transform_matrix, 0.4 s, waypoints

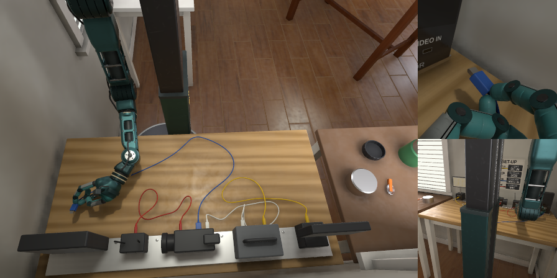R 234 453 66, 90 36 -24, 34 -93 -13, 14, tips 0 29 104, 11 6 150, -4 2 148. Base. Camera -187 680 967, -6 -46 -89, -100 7 3
matrix: 0.275 0.336 0.901 0.234 -0.039 -0.932 0.359 0.453 0.961 -0.134 -0.244 0.066; gripper: 0.014; thumb: 0.000 0.029 0.104; index: 0.011 0.006 0.150; middle: -0.004 0.002 0.148
base: 0.000 0.000 0.000

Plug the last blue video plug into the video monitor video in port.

matrix: 0.047 0.433 0.900 0.251 0.200 -0.887 0.417 0.492 0.979 0.161 -0.128 0.056; gripper: 0.010; index: -0.002 0.000 0.143; middle: 0.008 -0.005 0.138
base: 0.000 0.000 -0.001
